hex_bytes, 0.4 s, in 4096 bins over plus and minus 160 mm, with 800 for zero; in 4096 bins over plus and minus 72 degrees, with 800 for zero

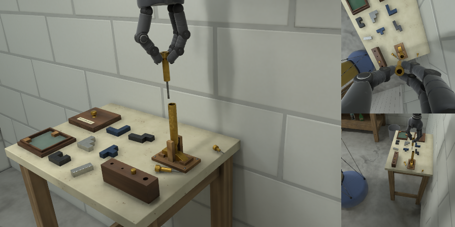R -30 197 815, -1 100 -2, 90 2 43, 9, tips 0 -17 176, 15 17 179, -15 12 177. Camera 509, -3 40 92, 100 7 0

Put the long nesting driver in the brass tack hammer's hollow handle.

81988B86A7FF80A7DAFFF800800800800800800800800800
